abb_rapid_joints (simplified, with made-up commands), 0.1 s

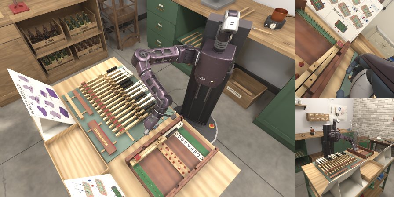R joints 109 43 -122 111 56 -70 102, 538 -178 88, 2 1 -100, 92 -40 2, 23, tips 13 14 91, 14 65 91, 5 37 62, -8 34 55, -18 33 49. Torso joints 565. Base. Camera 967 8 967, -56 -27 -78, -44 90 0
MoveAbsJ [108.8,43.0,-121.7,111.3,55.8,-70.3,102.0], v10, fine, tool0;
g_MoveTo 23.5;
Set_thumb [13.4,14.5,90.8];
Set_index [13.8,64.6,91.4];
Set_middle [5.3,36.5,62.0];
Set_ring [-8.1,34.0,55.1];
Set_little [-18.3,33.0,49.4];
Set_torso [564.7];
Set_base [0.0,0.0,0.0];

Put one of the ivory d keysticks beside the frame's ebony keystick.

MoveAbsJ [111.3,52.8,-124.3,117.4,53.5,-69.8,98.8], v400, fine, tool0;
g_MoveTo 23.3;
Set_thumb [13.3,14.8,90.8];
Set_middle [5.4,36.8,61.3];
Set_ring [-8.2,34.1,55.2];
Set_little [-17.2,32.9,50.5];
Set_torso [565.6];
